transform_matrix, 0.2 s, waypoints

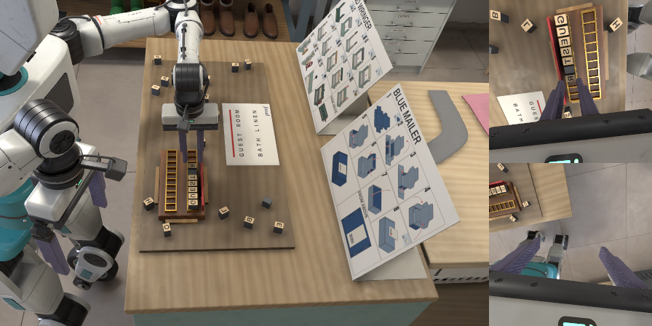R 328 -212 1177, 0 0 -100, 0 -100 0, 128. L 399 181 970, 5 0 -100, -95 -32 -5, 26. Base. Camera 639 -565 1893, -9 64 -76, 96 25 10
right matrix: 1.000 -0.001 0.001 0.328 -0.001 -1.000 0.002 -0.212 0.001 -0.002 -1.000 1.177; gripper: 0.128
left matrix: 0.321 -0.945 0.053 0.399 -0.947 -0.322 0.000 0.181 0.017 -0.050 -0.999 0.970; gripper: 0.026
base: 0.000 0.000 0.000

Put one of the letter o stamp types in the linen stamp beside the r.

right matrix: 1.000 -0.001 0.001 0.329 -0.001 -1.000 0.002 -0.212 0.001 -0.002 -1.000 1.177
left matrix: 0.238 -0.970 0.048 0.401 -0.971 -0.238 0.003 0.216 0.008 -0.047 -0.999 0.979; gripper: 0.032
